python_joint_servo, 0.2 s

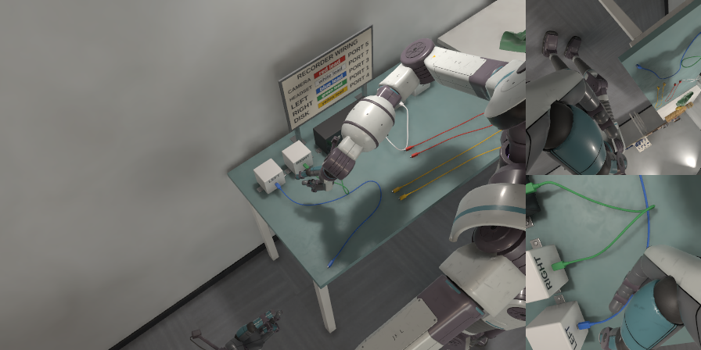R joints 74 38 -96 108 32 -71 -108, 685 -103 127, 91 9 -40, -38 -16 -91, 11, tips 22 35 153, 23 80 155, 8 54 93. L joints 60 54 -71 51 142 -115 51, 537 425 215, -49 -77 41, 18 37 91, 11, tips 21 -36 153, 23 -80 155, 9 -54 93. Torso joints 553. Base. Camera 108 778 1560, 40 -47 -79, -88 -44 -19
right.servo_j([1.300, 0.672, -1.670, 1.880, 0.564, -1.246, -1.882])
right.gripper.move(0.011)
right.move_thumb(0.022, 0.035, 0.153)
right.move_index(0.023, 0.080, 0.155)
right.move_middle(0.008, 0.054, 0.093)
left.servo_j([1.042, 0.947, -1.234, 0.896, 2.472, -2.004, 0.895])
left.gripper.move(0.011)
left.move_thumb(0.021, -0.036, 0.153)
left.move_index(0.023, -0.080, 0.155)
left.move_middle(0.009, -0.054, 0.093)
torso.move(0.553)
base.move(0.000, 0.000, 0.000)

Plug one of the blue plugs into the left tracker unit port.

right.servo_j([1.260, 0.694, -1.640, 1.830, 0.513, -1.097, -1.854])
left.servo_j([1.042, 0.947, -1.234, 0.895, 2.472, -2.005, 0.895])
left.move_middle(0.009, -0.054, 0.092)
